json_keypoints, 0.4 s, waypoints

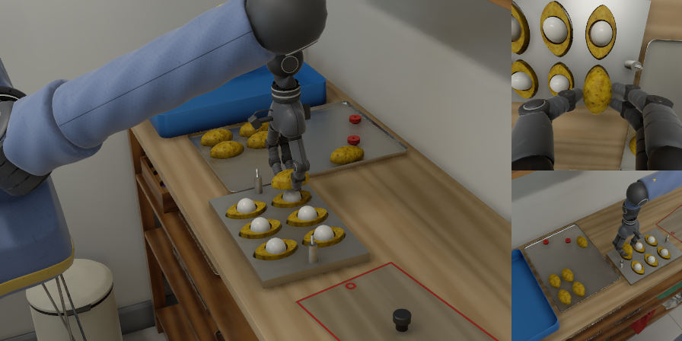R 636 -225 86, 0 0 -100, 15 99 0, 46, tips 0 -35 176, 15 34 178, -15 34 178. Base. Camera -160 -1623 958, 40 79 -47, 87 -48 -6
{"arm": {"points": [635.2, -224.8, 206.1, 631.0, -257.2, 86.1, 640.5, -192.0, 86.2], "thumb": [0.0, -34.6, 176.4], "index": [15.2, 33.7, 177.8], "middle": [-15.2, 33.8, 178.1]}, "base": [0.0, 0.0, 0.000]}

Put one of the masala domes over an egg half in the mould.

{"arm": {"points": [635.8, -223.6, 205.7, 632.6, -248.8, 85.7, 640.0, -198.2, 85.8], "thumb": [0.0, -29.9, 175.5], "index": [15.2, 30.0, 177.8], "middle": [-15.2, 30.3, 177.4]}, "base": [0.0, -0.1, 0.000]}
